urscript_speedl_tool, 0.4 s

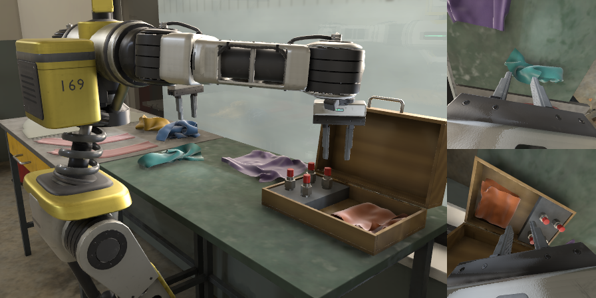R 256 287 934, 0 100 0, -97 0 23, 36. L -124 288 1398, 3 100 2, -82 4 -57, 41. Base. Camera 1207, 0 28 96, 100 1 0

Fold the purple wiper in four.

speedl(in_tool([-0.109, 0.161, -0.008, 0.00, 0.01, -0.62]), a=5) # right
rq_move(171) # right
speedl(in_tool([0.044, -0.026, 0.034, 0.09, -0.01, -0.01]), a=5) # left
rq_move(158) # left
set_base([0.000, 0.000, 0.000])
